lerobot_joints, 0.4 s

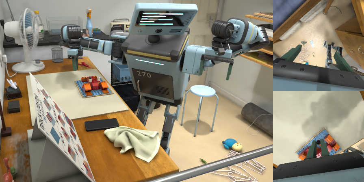R joints 133 83 -75 127 -71 112 -61, 345 -392 116, 0 -1 -100, -95 -32 0, 15. L joints 37 121 22 116 131 -100 34, 333 384 227, 0 0 -100, 0 -100 0, 110. Torso joints 380. Base. Camera 1498 499 645, -83 -36 -42, -41 91 5
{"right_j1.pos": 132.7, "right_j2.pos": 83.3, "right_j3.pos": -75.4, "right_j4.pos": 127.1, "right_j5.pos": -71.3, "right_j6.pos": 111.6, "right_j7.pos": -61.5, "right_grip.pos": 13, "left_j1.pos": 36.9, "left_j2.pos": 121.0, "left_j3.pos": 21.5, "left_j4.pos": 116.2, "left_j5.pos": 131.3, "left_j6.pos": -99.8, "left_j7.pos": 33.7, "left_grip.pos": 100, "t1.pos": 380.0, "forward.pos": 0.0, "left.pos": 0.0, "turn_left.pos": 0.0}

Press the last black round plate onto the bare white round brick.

{"right_j1.pos": 133.5, "right_j2.pos": 68.2, "right_j3.pos": -74.1, "right_j4.pos": 132.1, "right_j5.pos": -65.2, "right_j6.pos": 107.6, "right_j7.pos": -39.7, "right_grip.pos": 0, "left_j1.pos": 36.9, "left_j2.pos": 120.9, "left_j3.pos": 21.4, "left_j4.pos": 116.2, "left_j5.pos": 131.3, "left_j6.pos": -99.7, "left_j7.pos": 33.8, "left_grip.pos": 100, "t1.pos": 380.0, "forward.pos": 0.0, "left.pos": 0.0, "turn_left.pos": 0.0}
